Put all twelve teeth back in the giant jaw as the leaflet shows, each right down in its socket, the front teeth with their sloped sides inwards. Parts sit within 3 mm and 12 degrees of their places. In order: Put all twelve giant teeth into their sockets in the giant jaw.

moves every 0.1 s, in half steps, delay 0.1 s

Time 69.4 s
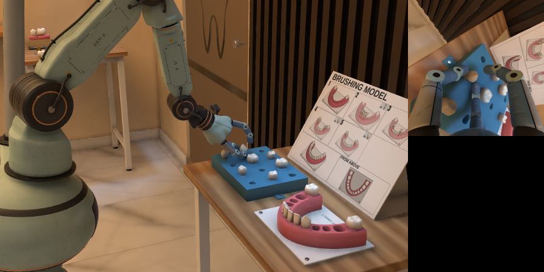C522 R526654610572565526560462430034t500475647i522512646m479512646e460531577

R500502500t500506500i495497500m504498500
R500504500t500512500i490494500m510495500
Ri490494500m510495500
Rt500502499i497498499m503498499
Rt500504496i496498496m506495495
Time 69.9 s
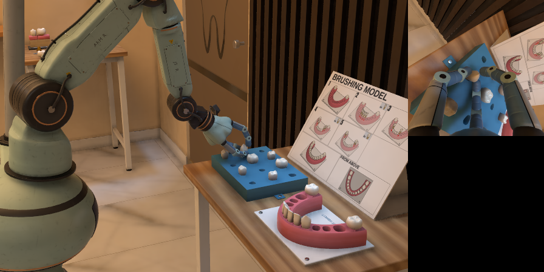C522 R526655610572565526560462430019t500482648i513507647m484511648e461531578

Rt500508494i492495493m511491492
Rt500510495i491495494m511491493
Rt500510496i492496496
R500498500t500507498i497499500m506493497
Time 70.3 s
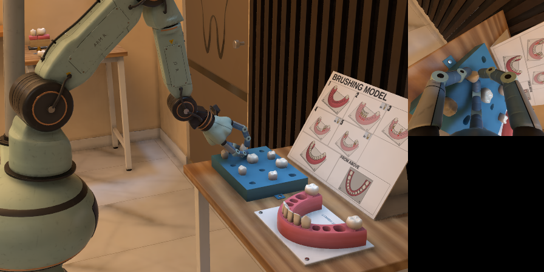C522 R526655610572565526560462430016t500482646i511506643m485510645e461531578

R500486500
R500470500i498498499
R498454498500498500500i497497498
R499444494500494500500
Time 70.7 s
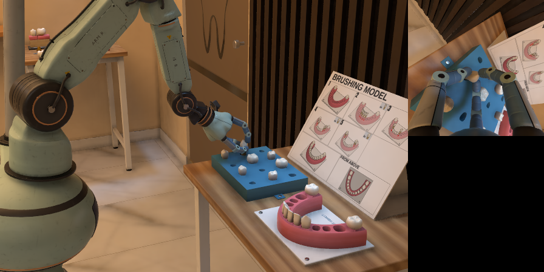C522 R526649610572564527561462430017t500482646i511507644m484510646e457526575

R505436474500488500500
R512434451500480500500
R516454431500478500500
R518478422500480500500m506492496
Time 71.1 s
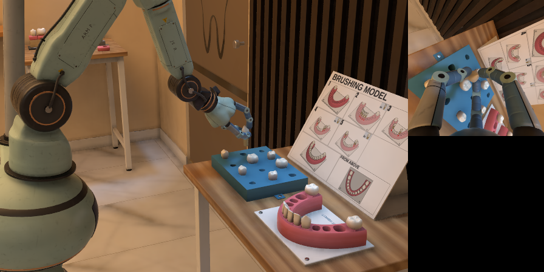C522 R527637603569564534568461437017t500482646i511506644m485510646e452518566

R518494420500480500500
R518498418500480500500
R516500415500478500500
R519502412500476500500
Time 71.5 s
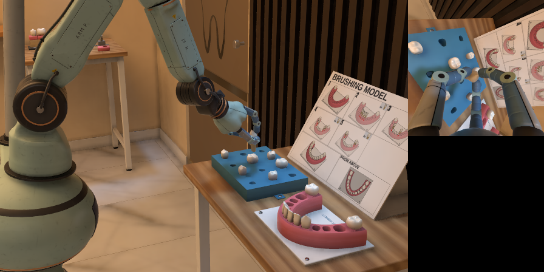C522 R531635583562564546577461450017t500482646i511506644m484510646e455516550

R522502404500476500500
R522500400500476500500t500508496i498499499m506491496
R521502396500474500500
R521502394500472500500
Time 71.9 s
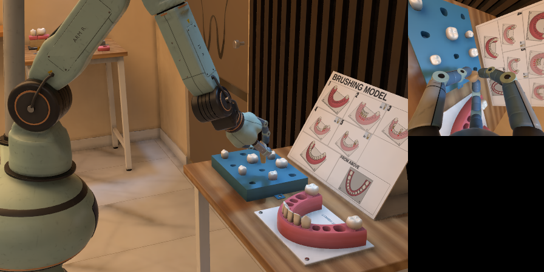C522 R536635561552564557585461465017t500482646i511507644m484509646e460520536

R523502394498472502500
R523502394498474502500
R523502392500474500500t500509496i497497498m507490495
R523506396500474500500
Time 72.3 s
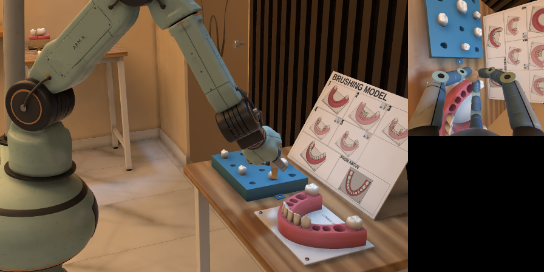C522 R540635538540564566591462483017t500482646i511507644m484509646e466527521

R519518408498476500500
R517530428500480500500t500510495i496497498m509490494
R509532459500488500500t500509496i498498499m508491495
R504526486t500508497i500499500m506492496
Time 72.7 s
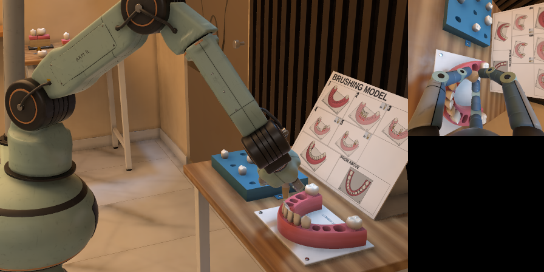C522 R543641522529564571592462497017t500482646i511506644m484509646e472539510

R500516500
R500508502t500508496
Ri499498499
hold
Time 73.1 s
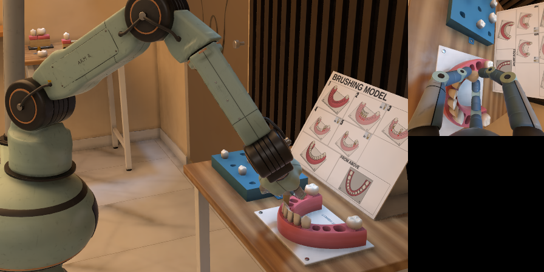C522 R543643522529564571592462497017t500482646i512506644m484509646e473540510

hold
R500500500
R500502496
R501506494
R501508494
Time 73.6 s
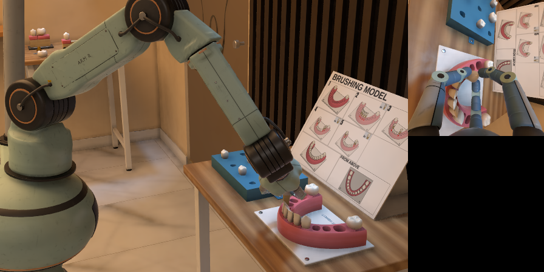C522 R543643522529564571592462497017t500482646i512506644m484509646e473541509

R500508496
R500510500
R500512500
R500510500500500502500
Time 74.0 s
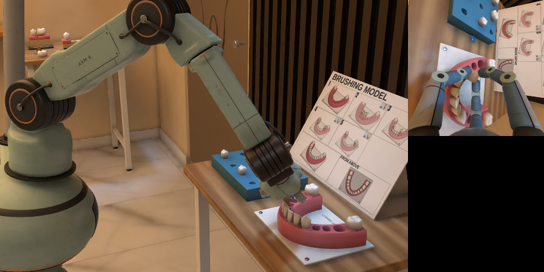C522 R543645521529564571592462497017t500482646i512506644m484509646e474542509

R502510500
R500510500
R500512500t500509496i500498500m506491496
R500512500
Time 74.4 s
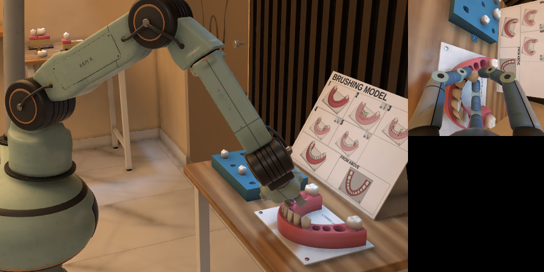C522 R544648521529565571593462497017t500482646i512506644m484509646e475544508

R500510500
R500510500
R500510500
R500510500
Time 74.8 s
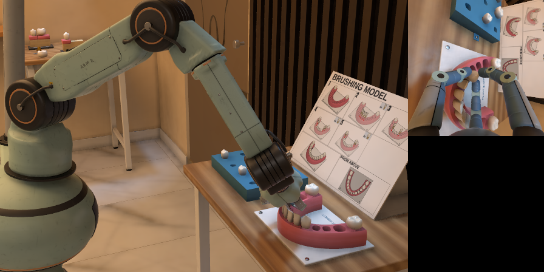C522 R544650521529565571593462497017t500482646i512506645m484509646e476545508

R500510500
R500512500
R500510500
hold
